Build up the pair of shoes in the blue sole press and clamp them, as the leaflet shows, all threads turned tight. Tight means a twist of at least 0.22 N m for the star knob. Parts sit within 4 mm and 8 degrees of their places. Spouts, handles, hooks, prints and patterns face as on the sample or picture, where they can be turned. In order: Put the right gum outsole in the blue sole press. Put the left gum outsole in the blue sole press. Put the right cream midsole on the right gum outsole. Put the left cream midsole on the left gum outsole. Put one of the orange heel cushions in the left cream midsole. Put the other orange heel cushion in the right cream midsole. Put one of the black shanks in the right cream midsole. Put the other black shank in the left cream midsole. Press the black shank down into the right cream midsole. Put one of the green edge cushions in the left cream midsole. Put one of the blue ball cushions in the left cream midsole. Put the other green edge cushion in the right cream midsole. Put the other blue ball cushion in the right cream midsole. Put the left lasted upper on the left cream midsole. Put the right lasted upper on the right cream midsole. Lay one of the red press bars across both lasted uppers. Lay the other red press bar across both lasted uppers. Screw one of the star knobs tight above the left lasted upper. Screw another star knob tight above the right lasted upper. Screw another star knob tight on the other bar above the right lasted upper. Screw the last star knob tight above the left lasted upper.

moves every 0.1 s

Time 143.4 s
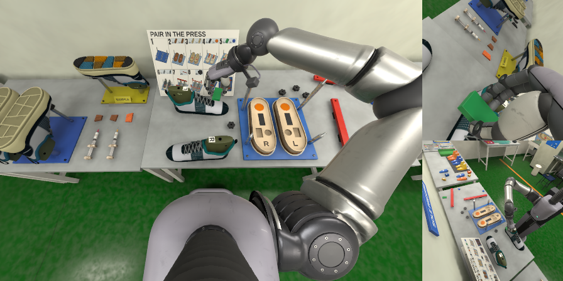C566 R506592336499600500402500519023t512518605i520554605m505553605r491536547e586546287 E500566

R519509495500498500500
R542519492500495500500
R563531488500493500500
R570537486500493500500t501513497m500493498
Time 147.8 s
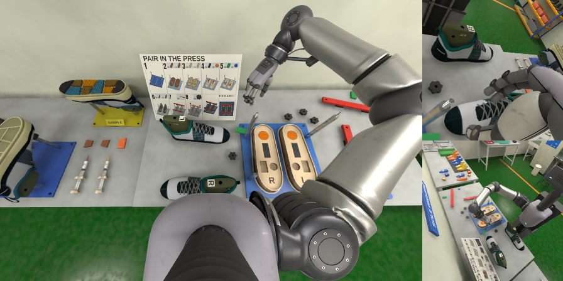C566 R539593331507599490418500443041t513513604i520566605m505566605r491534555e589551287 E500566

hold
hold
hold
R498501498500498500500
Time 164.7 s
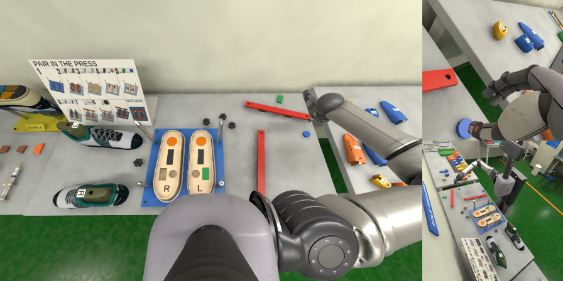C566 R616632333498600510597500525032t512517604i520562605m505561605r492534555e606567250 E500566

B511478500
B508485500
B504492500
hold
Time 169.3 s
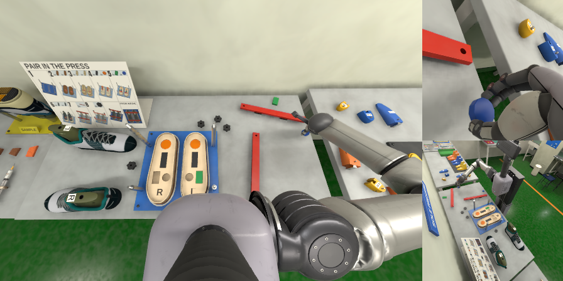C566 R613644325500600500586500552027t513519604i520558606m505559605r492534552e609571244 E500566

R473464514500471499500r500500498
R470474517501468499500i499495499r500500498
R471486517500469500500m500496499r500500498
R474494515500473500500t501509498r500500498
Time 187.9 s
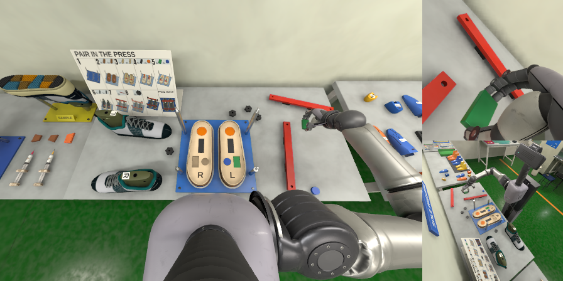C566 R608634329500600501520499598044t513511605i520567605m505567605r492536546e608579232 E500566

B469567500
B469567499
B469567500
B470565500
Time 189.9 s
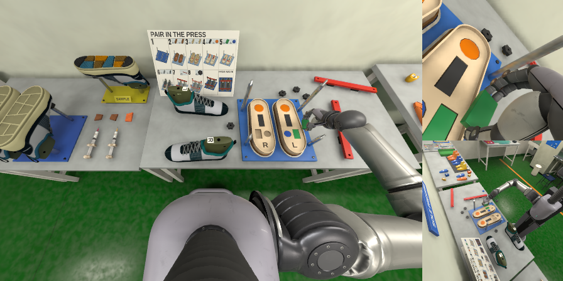C566 R608634329500600501520499598044t513510605i520567605m505567605r492536546e609579232 E500566

hold
R480500498500498500500
R459500496500495500500
R439501494500493500500
R430501493499492500500
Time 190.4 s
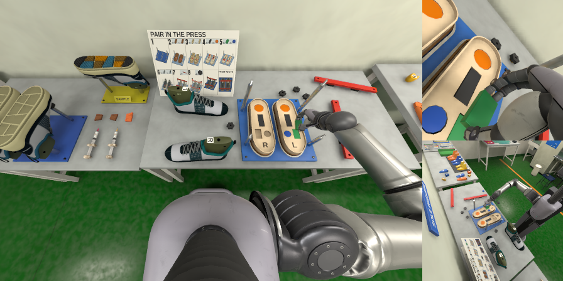C566 R597635328500600501516499599044t513510605i520567605m505567605r492536546e608579232 E500566

R426503493499492500500
R425505493499493501500
R427508493500493501500
R433511493500493501500
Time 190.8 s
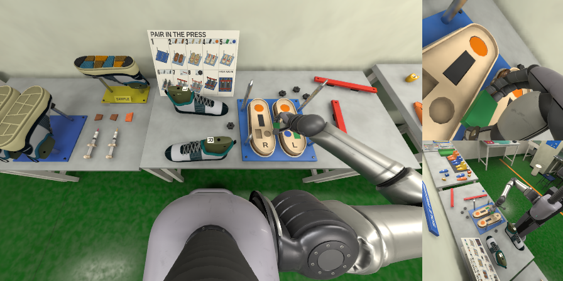C566 R572636326500600500507500600044t513510605i520567605m505567605r492536546e610573241 E500566

R449516495500494500500
R466520496
R483516498500498501500
hold
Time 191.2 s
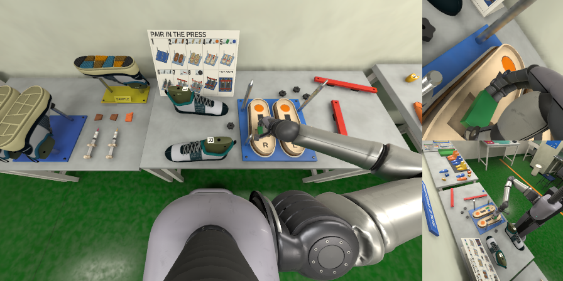C566 R559642325500600500502500600044t513510605i520567605m505567605r492536546e608565255 E500566

hold
R499499500
hold
R499500501
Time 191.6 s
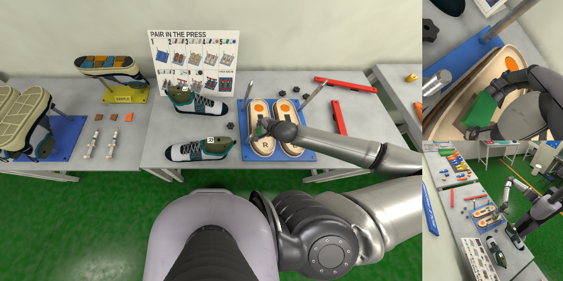C566 R558643325499600500501500600044t513510605i520567605m505567605r492536546e608565255 E500566

R499503500500499500500
R499506500
R499509500
R499509500500499499500
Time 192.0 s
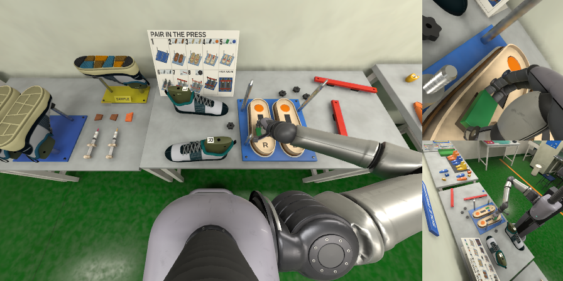C566 R558645325499600500500500600044t513510605i520567605m505567605r492536546e608565256 E500566

hold
hold
R499500500500500500500
hold
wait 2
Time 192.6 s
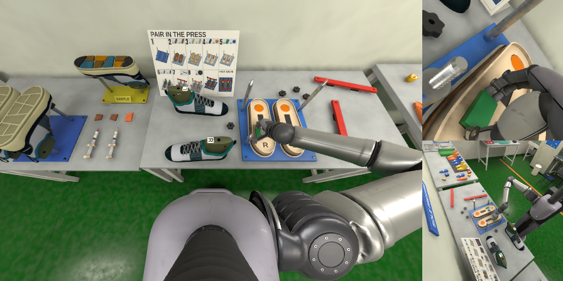C566 R558646325500600500500500600044t513510605i520567605m505567605r492536546e607565257 E500566

hold
R500499500
R500499501
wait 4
R499498499
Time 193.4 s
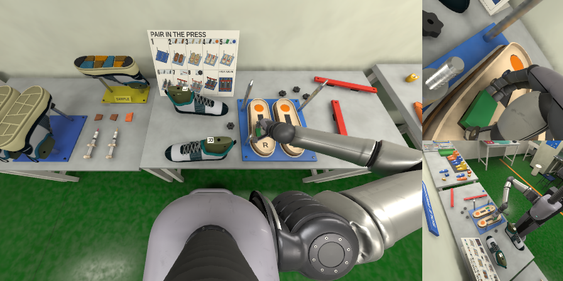C566 R558646325500600500500500600044t513510605i520567605m505567605r492536546e607565257 E500566

hold
hold
R499500500
hold
hold
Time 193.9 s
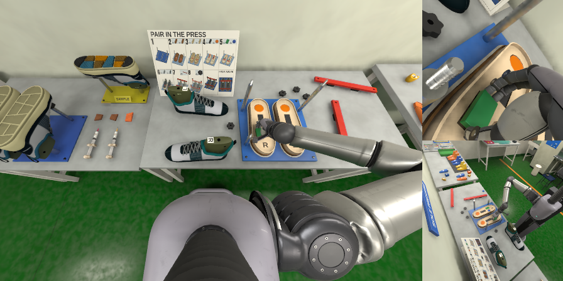C566 R558646325500600500500500600044t513510605i520567605m505567605r492536546e607565257 E500566

R499500500
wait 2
R499500499t501506500i500497500m499497500
Rt500501500i500499500m500499500
R499501499t500499500i500502500m500502500
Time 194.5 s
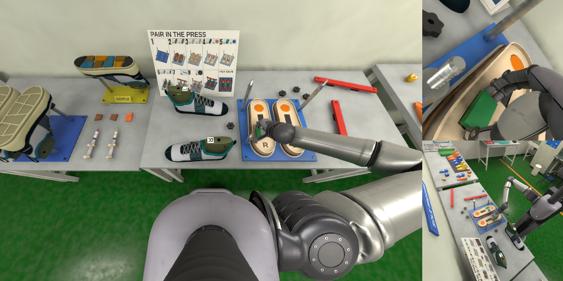C566 R558646325500600500500500600045t513509605i520567605m505567606r492536546e607565257 E500566

Rt500498500i500503500m500503500
Rt500497500i500504500m500504500
R499498500t500493500i500507500m500508500r500499502
R499490500m500509500r500499504
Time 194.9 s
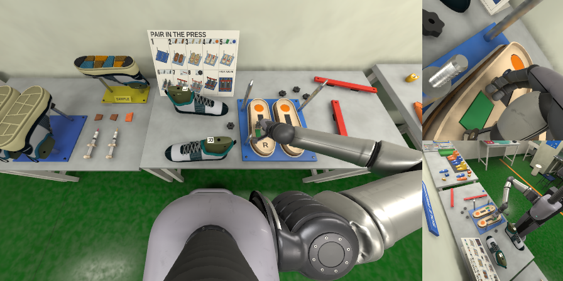C566 R558647325500600500500500600054t513506605i520572605m505572605r492536547e607565257 E500566

R500479500t500496500r500499504
R502464499m500501500r500499505
R507455498r500499505
R520454496
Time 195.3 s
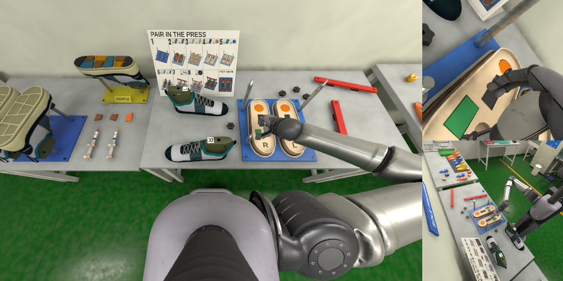C566 R559637325500600500500500600062t513502605i520576605m505577605r492534553e609567250 E500566

R536459492t500501500
R553469488r500500501
R566477485r500500501
R574485484
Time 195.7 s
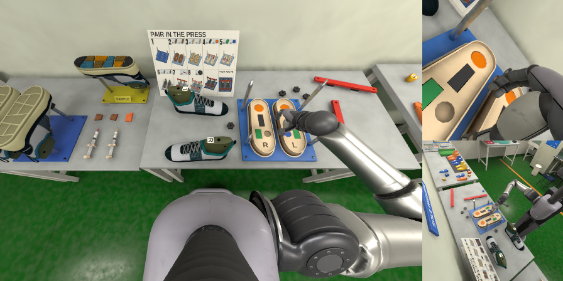C566 R575625322499600500500500600062t513502605i520576605m505577606r492534555e608583230 E500566

R577490484499500499500
R578493484499502498500
R577495484500504498500
R577497484500507497500
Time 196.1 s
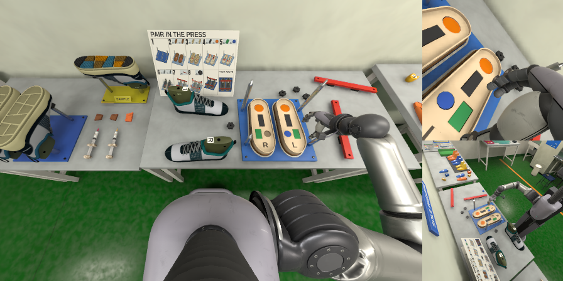C566 R601622316500600500502500600061t513502605i520576605m505577606r492534555e603589219 E500566

R577498484500509496500e496505493
R577499484499511496500e498503498
R577500484499513496500e500501502
R577502484499515495500e503497505
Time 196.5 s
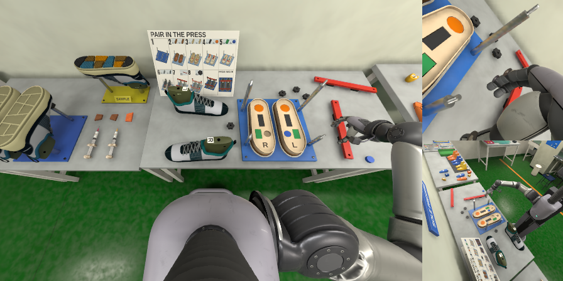C566 R628622310503600499514500599061t513502605i520576605m505577606r492534555e602591218 E500566

R576503484499517494500e505494509
R576504485499519493500e507491512
R576506485498522493500e508489517
R575511485497525493500
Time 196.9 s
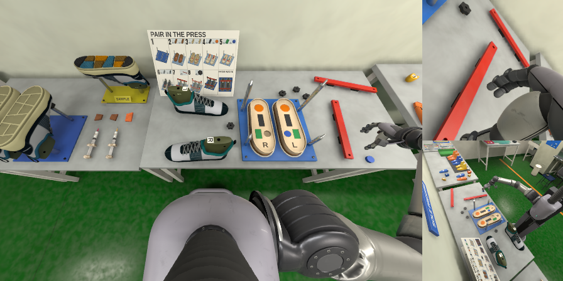C566 R655623304508600497535500594061t513502605i520576605m505577606r492534555e604588221 E500566

R573516486496527492500
R564523487496528492500
R552530490495528492500
R535539492496525493500
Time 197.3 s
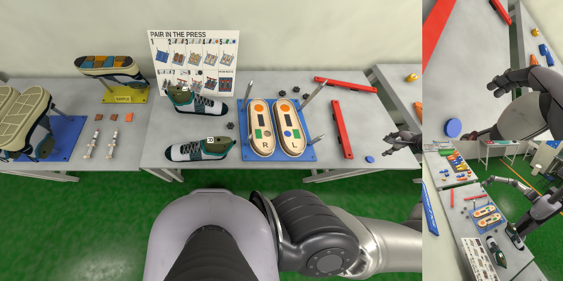C566 R678631298513598488562501578061t513502605i520576605m505577606r492534555e608582230 E500566

R521543495496520494500
R510533496498512496500
hold
R501504499500502499500
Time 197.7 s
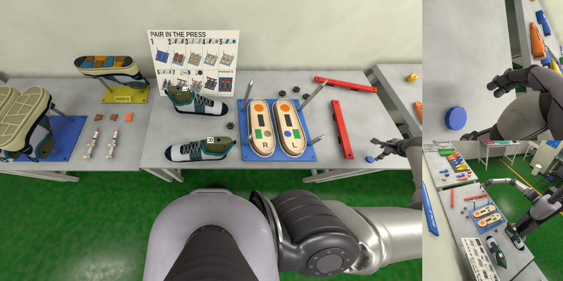C566 R684643296515597482575500566061t513502605i520576605m505577606r492534555e609577238 E500566

hold
hold
R498498500
hold
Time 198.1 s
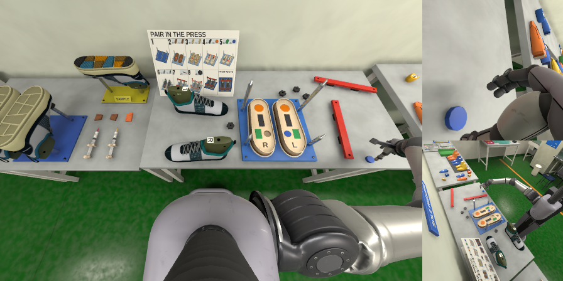C566 R684643297515597482576500565061t513502605i520576605m505577606r492534555e609576239 E500566

hold
hold
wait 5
R498508499500502500500t500503500i500495500m500495500
R500518497500505500500
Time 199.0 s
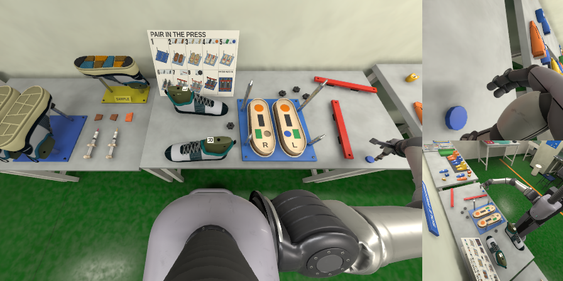C566 R684643297515597482576500565060t513503605i520575605m505576606r492534555e609576239 E500566

R502524494500506500500i500495500m500495500
R504523494500505499500t500503500i500495500m500495500
R504521494i500495500m500495500
R502519496t500503500i500495500m500495500
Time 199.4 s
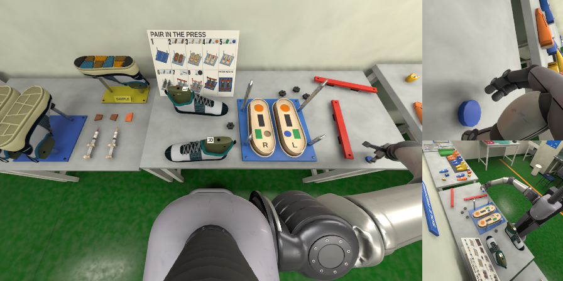C566 R685652294515597481580500561050t513506605i520568605m505569606r492534555e609570251 E500566

R500515497t500503500i500495500m500495500
R499509498t500503500i500495500m500494500
Rt500503500i500495500m500494500
Rt500504500i500495500m500494500
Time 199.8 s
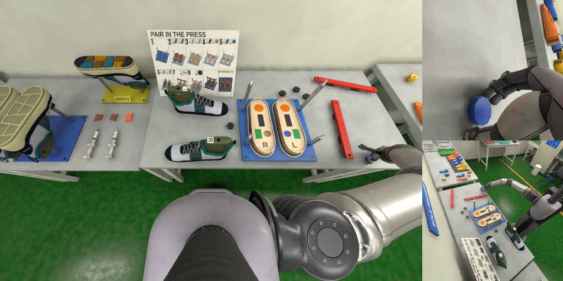C566 R686656294515597481580500560040t513509605i520563605m505562606r492534555e608572255 E500566

Rt500504500i500495500m500494500
Rt500505500i500494500m500494500
Rt500505500i500494500m500494500
Rt500506500i500494500m500494500
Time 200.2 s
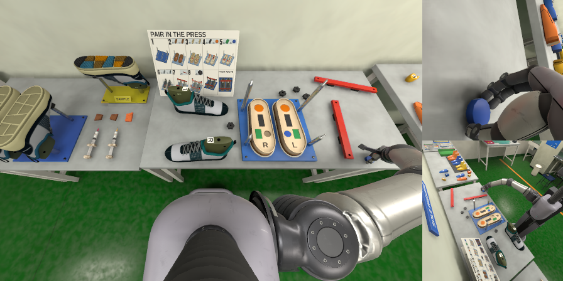C566 R686656294515597481580499560030t513514605i520557606m505556606r492534555e608572255 E500566

R498498499t500501500i500494500m500499500
R498490499t500502499i500497499m500498499
R497482498499499501500t500507499i499497499m500496498
R495475499500497501500t500513498i499497499m500494498r500500498e506499464
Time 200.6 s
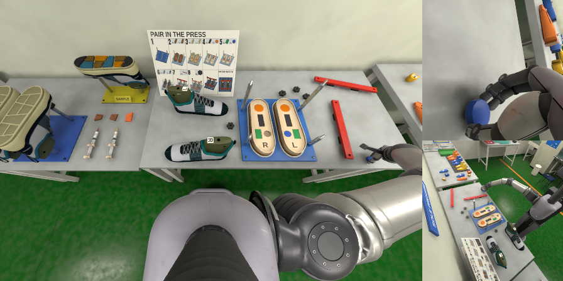C566 R686653294515597481580500561028t513514605i520555605m505554606r492534555e608571252 E500566

R492474500500495501500t500512498m500495498e504515452
R491474501500494500500r500500497
R491472502500492499500t501509498i499495498
R482466504500486499500r500500498
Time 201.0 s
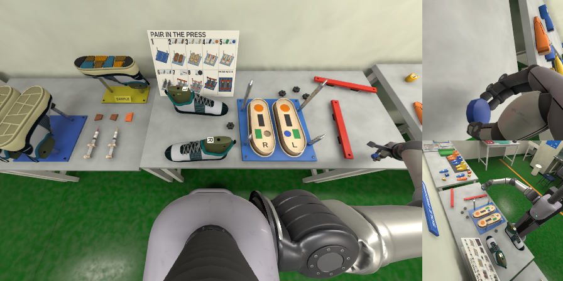C566 R683645295515597482575501566026t513516604i520555606m505554606r492534553e609577238 E500566

R472457506500480499500
R461451508500474499500t501510498r500500498
R451450510500469499500t501512498m500494498r500500498
R442456513500466500500t501513498r500500498
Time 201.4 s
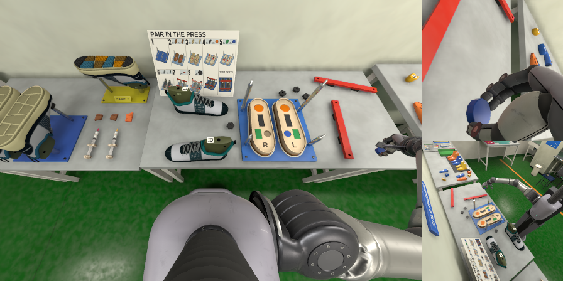C566 R672631297520597487555500584026t513516604i520555605m505554605r492534550e606583224 E500566

R433464517500464500500i499494499r500501498e491511476
R427471519500464500500r500501498e492510482
R422476521500464501500e493509486
R422482520500467501500r500501499
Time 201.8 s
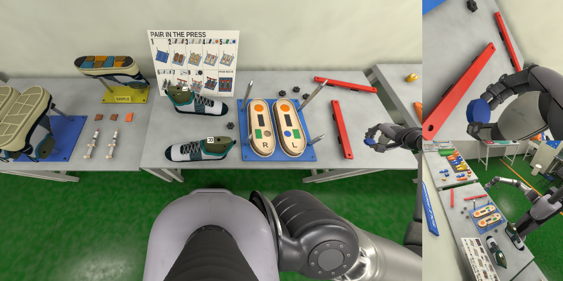C566 R649620303525597496516500599025t513516604i520555605m506554606r492535548e603587216 E500566

R425487520500471501500
R438493516500479501500
R461497511500487502500
hold
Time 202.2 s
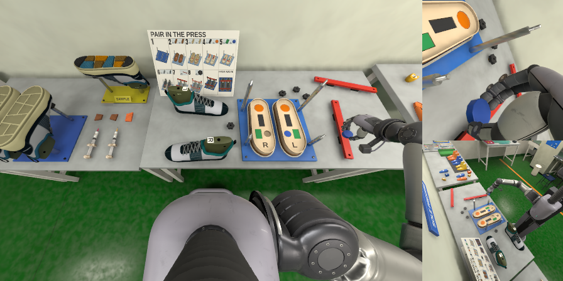C566 R628616309525597503488500599025t513516604i520555606m506554606r492536548e603587215 E500566

Rt500509499i500496499m499495498r500501499
R498500501
hold
B500501500
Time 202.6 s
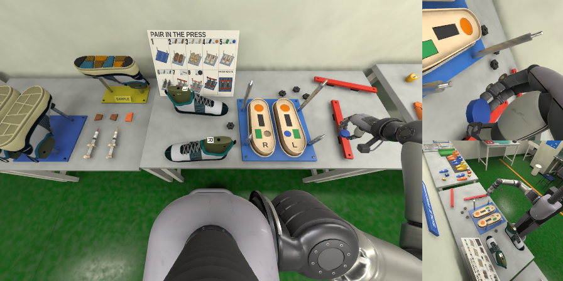C566 R627616309523597503487500599026t513516605i520555606m505554605r492536547e603586215 E500566

B499503499
B498505498
hold
hold
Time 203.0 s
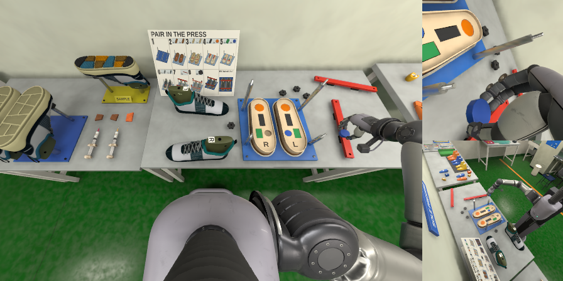C566 R627616309523597503487500599026t513516605i520555606m505554605r492537547e603586215 E500566

hold
R497501502
R479502506500498500500
R458504511500497500500
